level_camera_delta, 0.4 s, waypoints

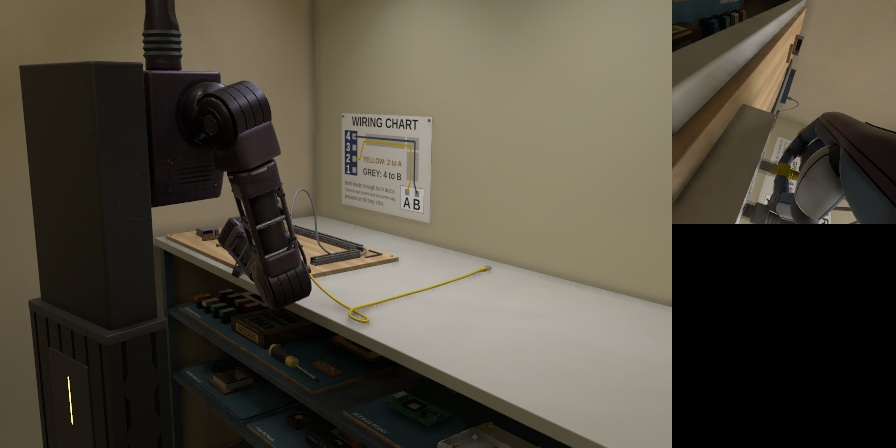R -138 375 1566, 75 41 52, -51 -14 85, 2, tips 12 27 91, 16 46 92, 6 38 52, -9 37 47, -19 36 42. Base. Camera 1287, 0 20 98, 100 0 0

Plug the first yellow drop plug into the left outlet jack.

R500504502493501495498t508531475i507473473m500500500r500500500l500500500 B500500500
